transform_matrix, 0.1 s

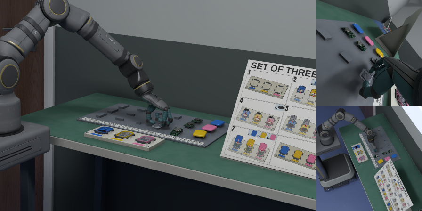R 476 -296 5, 0 0 -100, 1 -100 0, 14, tips 14 20 91, 14 57 92, 5 37 58. Base. Camera -993 -1041 503, 86 44 -25, 47 -88 6
matrix: 1.000 0.008 -0.001 0.476 0.008 -1.000 -0.001 -0.296 -0.001 0.001 -1.000 0.005; gripper: 0.014; thumb: 0.014 0.020 0.091; index: 0.014 0.057 0.092; middle: 0.005 0.037 0.058
base: 0.000 0.000 0.000

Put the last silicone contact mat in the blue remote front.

matrix: 1.000 0.008 0.000 0.476 0.008 -1.000 -0.001 -0.297 0.000 0.001 -1.000 0.008; gripper: 0.000; thumb: 0.014 0.023 0.089; index: 0.014 0.052 0.090; middle: 0.005 0.037 0.056
